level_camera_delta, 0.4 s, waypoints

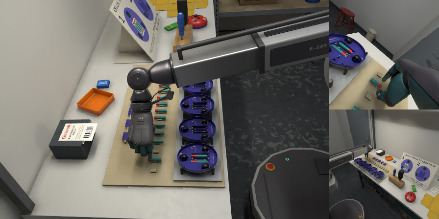R -117 727 572, 1 100 0, -8 1 -100, 8, tips 15 28 122, 15 67 123, 7 36 87, -9 31 78, -18 32 70. Base. Camera 778, -7 69 72, 100 10 0

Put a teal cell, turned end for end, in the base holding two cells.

R502502498500500500499t500501500i500499500r500500499l500500501 B500500500
